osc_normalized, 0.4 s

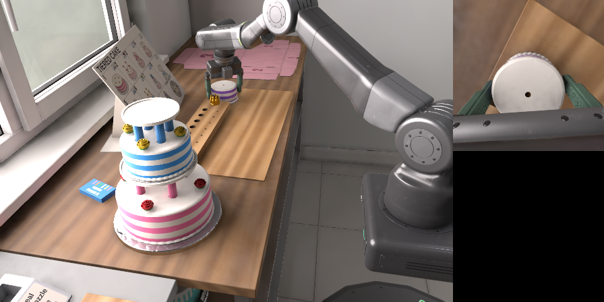R 631 -525 39, 10 -14 -99, -84 -54 0, 103. Base. Camera 282 734 612, 23 -81 -53, -97 -24 -6

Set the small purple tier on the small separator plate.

[0.000, 0.000, 0.000, 0.000, 0.000, 0.000, -0.79, 0.000, 0.000, 0.000]
